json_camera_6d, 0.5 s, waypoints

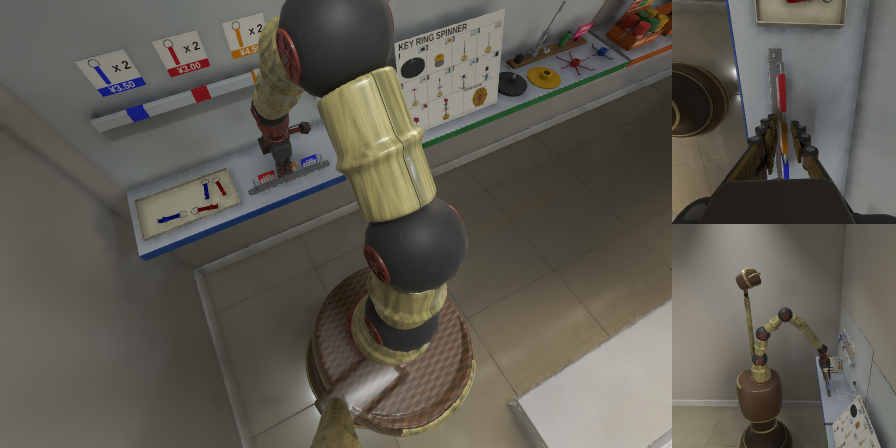R -167 -177 935, -7 30 95, -43 -87 24, 22. Base. Camera 825, 0 -45 -89
{"arm": {"position": [-0.167, -0.177, 0.935], "rotation": [-0.901, 0.388, -0.191, -0.426, -0.873, 0.238], "gripper": 0.022}, "base": [0.000, 0.000, 0.000]}

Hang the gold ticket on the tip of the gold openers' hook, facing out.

{"arm": {"position": [-0.167, -0.177, 0.936], "rotation": [-0.901, 0.385, -0.197, -0.425, -0.874, 0.236], "gripper": 0.008}, "base": [0.000, 0.000, 0.000]}
